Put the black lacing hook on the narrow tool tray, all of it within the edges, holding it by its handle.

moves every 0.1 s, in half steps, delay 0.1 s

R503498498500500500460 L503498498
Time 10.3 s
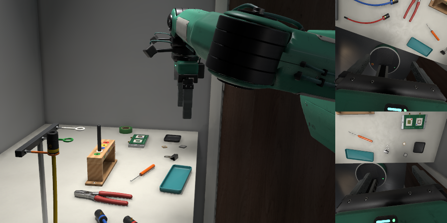C515 R512561580500600500494500600110e591522628 L514561473500600499494501600110e531512381

R494502490500502504460
R479510475501504511460
R460522453504506519463
R441536432504510528500
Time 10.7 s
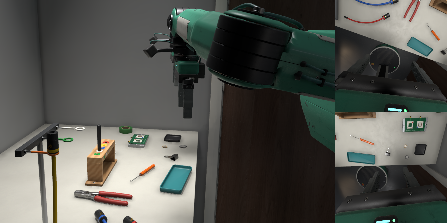C515 R510563579497600500495500600062e590522628 L514561473500600499494501600110e531512381

R430544420502512533500
R428546416503512535500
R430546415503512537500e431482467
R432546414503512537500
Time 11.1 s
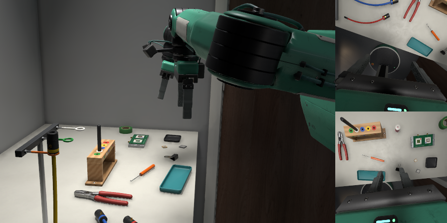C515 R497571564476597504503496600043e579519624 L514561473500600499494501600110e531512381

R431546417503512537500
R432550419504512537500
R433552421504512537500
R433552421503512537500
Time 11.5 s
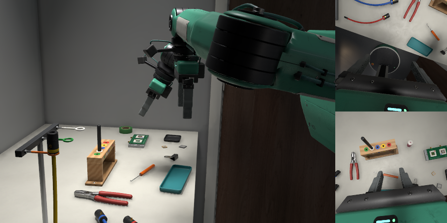C515 R480583545450586511514496599043e562517615 L514561473500600499494501600110e531512381

R431554426503512537500
R430558432503512537500
R438552450504510532500
R452540472502508524500e453532448
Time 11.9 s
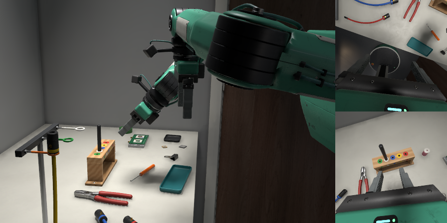C515 R466595530432571517523499597043e544523600 L514561473500600499494501600110e531512381

R472524491502504515500
hold
hold
hold
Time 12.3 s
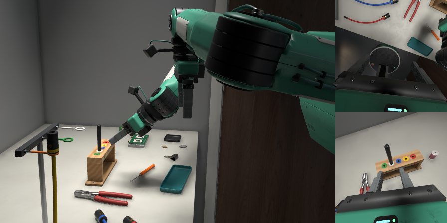C515 R460600528426564520526500597043e538527594 L514561473500600499494501600110e531512381

L501500497
R501498497
hold
R503496496
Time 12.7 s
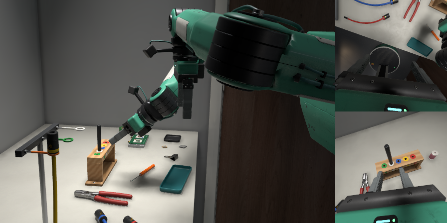C515 R460600528426564520526500597043e538527594 L514561473500600499494501600110e531512381

hold
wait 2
R496500500
R489504504500502500500
R476510506
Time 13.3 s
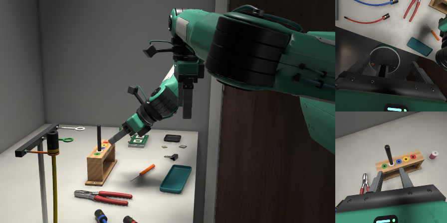C515 R459600528426564520526500597043e538527593 L514561473500600499494501600110e531512381

R466512510
R458512512
R458508512
R468504509
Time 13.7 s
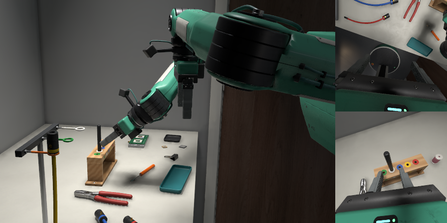C515 R452603530426565521527500596043e536529592 L514561473500600499494501600110e531512381

R482500505
R494498501
hold
hold
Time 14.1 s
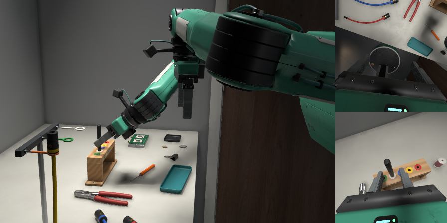C515 R448604531426565520527500596043e536529591 L514561473500600499494501600110e531512381

R503498498501500502460
R503498498501500502460
R503498498500500500468
hold
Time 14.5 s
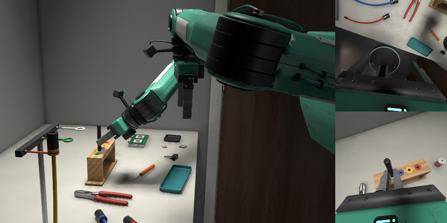C515 R448604531426564521527500596012e536530591 L514561473500600499494501600110e531512381

R502496499
R503488496
R502478492
R503464494
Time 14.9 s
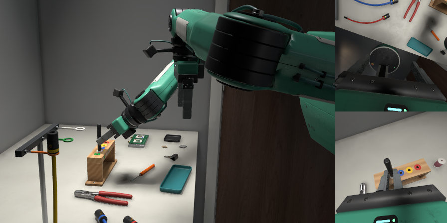C515 R448603531426564520527500596011e536529591 L514561473500600499494501600110e531512381

R503450496
R502438499
R502436499
R503446496e505470502
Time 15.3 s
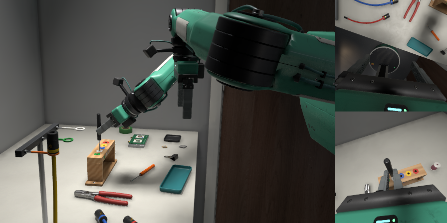C515 R448592531426564520527500596011e537525592 L514561473500600499494501600110e531512381

R503462496
R501478497
hold
hold
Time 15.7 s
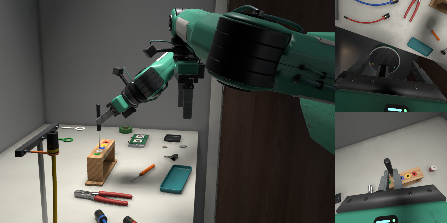C515 R448586530426564520527500596011e538520592 L514561473500600499494501600110e531513381

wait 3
R505496497
hold
hold
R502498499
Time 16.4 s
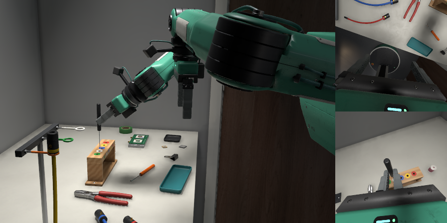C515 R448586531426564521527500596011e538520592 L514561473500600499494501600110e531513381

hold
R504498500
R511496499496504497500
R518496499493508495500
R531496499486514492500
R544500501480520488500
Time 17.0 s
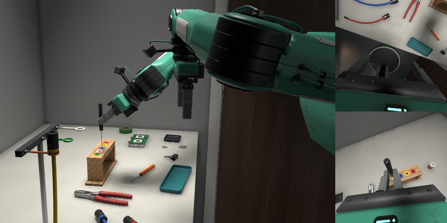C515 R450586531429567521530503595011e539520593 L514561473500600499494501600110e531513381

R551502501474524487500
R556506501473526485500
R556508501472526483500
R555512499472524483500
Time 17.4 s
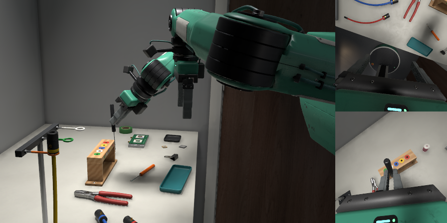C515 R461587531439577519547516587011e541521597 L514561473500600499494501600110e531513381

R555514499473526485500
R555514499473526485500
R554516498472526483500e517506518
R553518496472524483500e518510520
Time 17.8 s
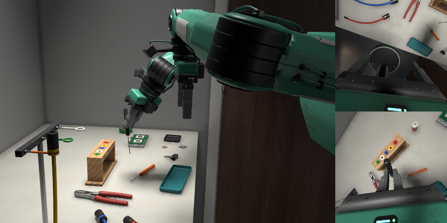C515 R471590532450586514563525574011e546524602 L514561473500600499494501600110e531513381

R551516497473526485500e518516520
R552518499473526485500e521520521
R552520499472524483500e523520521
R551522497472524483500e527516524
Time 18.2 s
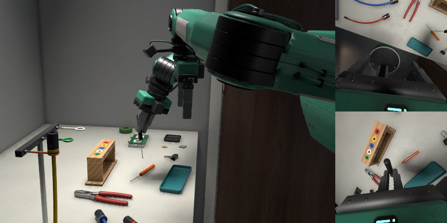C515 R481594531462592504578529555011e550526607 L514561473500600499494501600110e531512381

R550522495472526483500e526520522
R548522496473526485500e530522525
R548522496473526485500e529518523
R548524496472526483500
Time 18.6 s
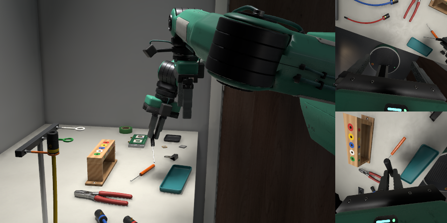C515 R492599531474596490591528531011e557530612 L514561473500600499494501600110e531513381

R548524496472524483500
R545528495473524485500
R541526495473526485500
R541528495472526483500
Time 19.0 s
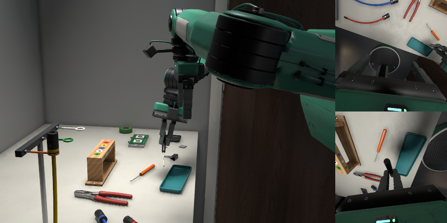C515 R502605530482595475597521508011e564534618 L514561473500600499494501600110e531512381

R541530495472524483500
R538530495473524485500
R534532495474524487500
R529530495476524486500
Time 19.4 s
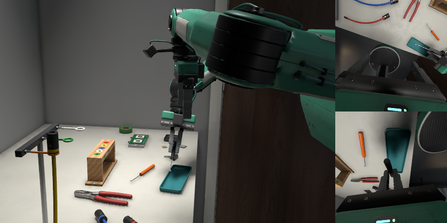C515 R509612530486590459599509487011e572538622 L514561473500600499494501600110e531512381

R520524495482518489500
R511514496487510493500
R505506497495504498500
hold
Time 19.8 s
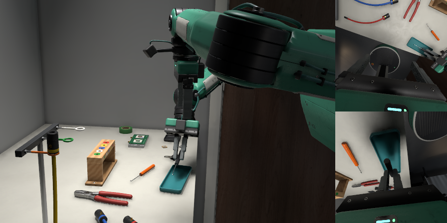C515 R513617529488586450597500476011e577540624 L514561473500600499494501600110e531512381

hold
hold
R503508498496500500500
R503520498489500501500
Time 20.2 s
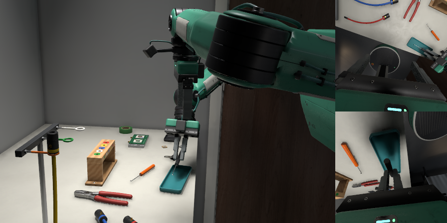C515 R513617529487586450597500476011e577540624 L514561473500600499494501600110e531512381

R501538497480500505500
R502550495476502506500
R501548497482502505500
R502536499
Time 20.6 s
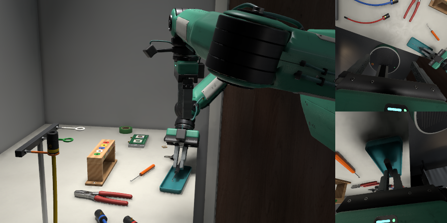C515 R513626529485578439597499475011e579544624 L514561473500600499494501600110e531512381

R501522497
R503514496
hold
R502500499
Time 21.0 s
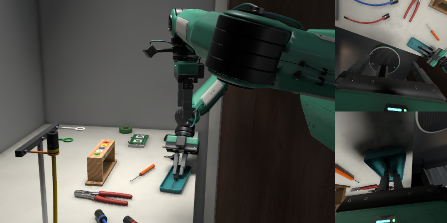C515 R513631529484577438597500475011e578546624 L514561473500600499494501600110e531512381

hold
hold
R503498498500500500513
hold
hold
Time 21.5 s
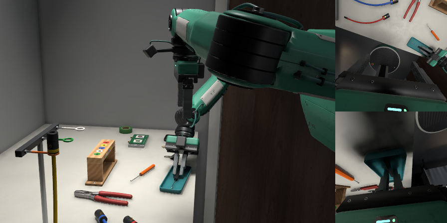C515 R513631529484577438597500475021e578546624 L514561473500600499494501600110e531512381

hold
R501494497
R502480499
R503462501
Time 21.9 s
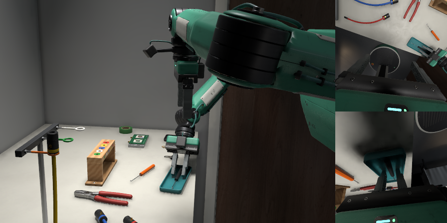C515 R513631529484577438597500475024e578546624 L514561473500600499494501600110e531512381

R505434509
R507410517500500500530
R509398525
R512404530
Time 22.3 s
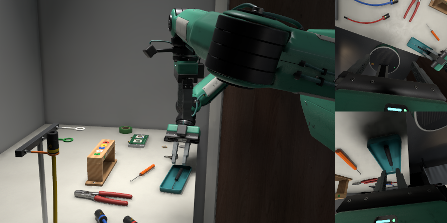C515 R513618531484577438597500475027e584542626 L514561473500600499494501600110e531512381

R511428528
R507454521
R503476510
hold
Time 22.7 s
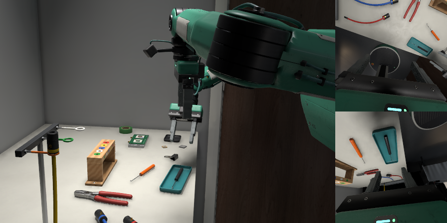C515 R515603537484577438597500475054e593537629 L514561473500600499494501600110e531512381

hold
hold
hold
R503498498
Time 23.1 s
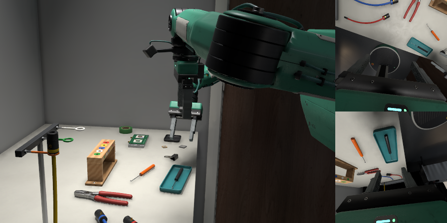C515 R515602537484577438597499475054e593537630 L514561473500600499494501600110e531512381

hold
hold
hold
hold
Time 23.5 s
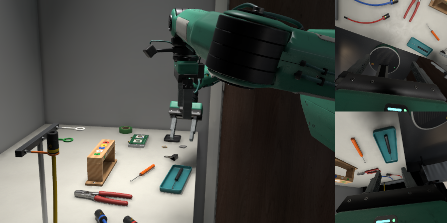C515 R515602537484576438597499475054e593537630 L514561473500600499494501600110e531512381

hold
hold
hold
hold
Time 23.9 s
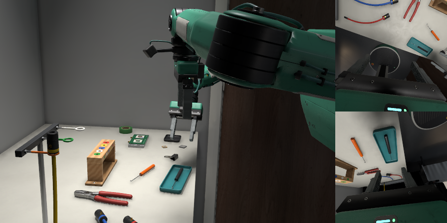C515 R515602537484576438597499475054e593537630 L514561473500600499494501600110e531512381

done
